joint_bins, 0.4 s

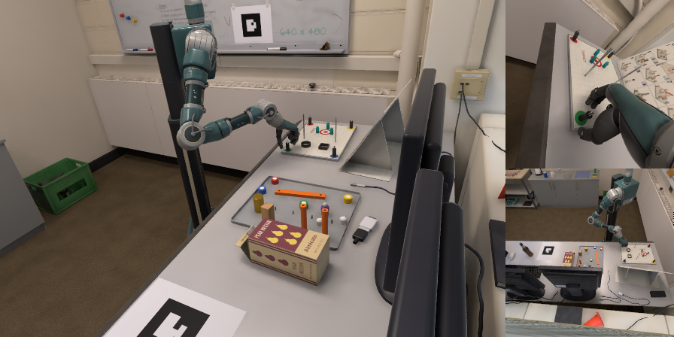R joints -19 35 -8 125 32 -59 -3, 372 -170 782, 2 1 -100, 89 46 2, 47, tips 15 16 124, 24 78 125, 7 78 125, -10 41 66, -22 40 59. Torso joints 725. Base. Camera 174 -1490 1420, 2 87 -49, 99 -8 -10

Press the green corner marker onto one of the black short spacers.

130 131 137 138 135 115 131 125 128 128 128 128 128 128 128 128 128 128 128 128 129 127 128 129 128 128 128
